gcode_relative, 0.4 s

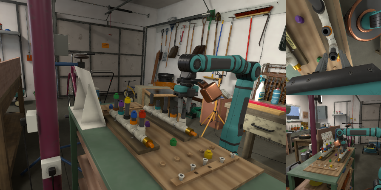R 518 -3 137, 0 0 -100, -99 13 0, 36. Camera 1126 525 376, -55 -80 -22, -83 55 6

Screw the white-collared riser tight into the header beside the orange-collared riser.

G91 G1 X-0.9 Y0.0 Z-0.1 A-0.2 B0.2 C24.1 S35.6
